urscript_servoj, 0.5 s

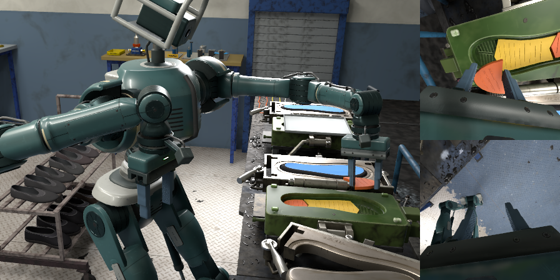R joints 142 85 -120 125 -74 106 -140, 315 -364 304, 0 0 -100, 1 -100 0, 60. L joints 91 21 -82 64 84 -89 -48, 607 125 238, 14 -6 -99, -99 0 -14, 52. Torso joints 383. Base. Camera 822 -970 743, -50 79 -36, 84 54 2
servoj([2.4766, 1.4841, -2.0926, 2.1777, -1.2930, 1.8441, -2.4416]) # right
rq_move(116) # right
servoj([1.5850, 0.3741, -1.4341, 1.1172, 1.4725, -1.5618, -0.8356]) # left
rq_move(135) # left
set_torso([0.383])
set_base([0.000, 0.000, 0.0000])

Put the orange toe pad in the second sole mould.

servoj([1.5484, 0.2815, -1.4248, 0.9828, 1.4561, -1.4794, -1.0647]) # left
rq_move(159) # left
set_base([0.000, 0.000, -0.0001])
